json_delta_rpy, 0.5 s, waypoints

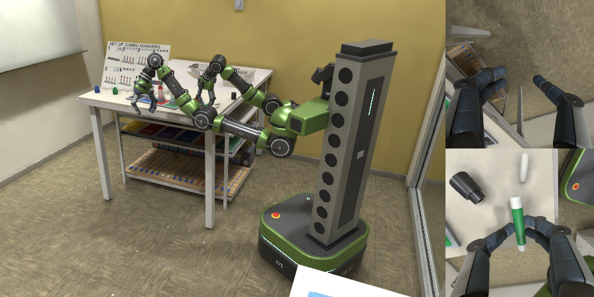R 558 309 808, 0 0 -100, -93 -38 0, 12, tips 0 -15 145, 12 14 147, -12 14 146. L 592 640 836, 0 0 -100, 2 100 0, 44, tips 0 31 145, 12 -30 146, -12 -30 146. Base. Camera -882 1322 1437, 70 -55 -45, -61 -79 2

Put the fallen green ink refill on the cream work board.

{"right": {"position": {"x": -0.9, "y": -1.1, "z": -15.5}, "rotation": {"roll": 0.0, "pitch": -0.1, "yaw": 0.0}, "grip": 0.00, "thumb": {"thumb_x": 0.0, "thumb_y": 8.5, "thumb_z": -3.1}, "index": {"index_x": 0.0, "index_y": -8.7, "index_z": -3.0}, "middle": {"middle_x": 0.0, "middle_y": -5.6, "middle_z": -2.2}}, "left": {"position": {"x": 0.0, "y": 0.0, "z": -0.1}, "grip": 0.34, "thumb": {"thumb_x": 0.0, "thumb_y": 0.1, "thumb_z": -0.1}, "index": {"index_x": 0.0, "index_y": 0.6, "index_z": -0.1}, "middle": {"middle_x": 0.0, "middle_y": 0.0, "middle_z": -0.1}}, "base": {"forward": -0.2, "left": 0.0, "turn_left": 0.0}}
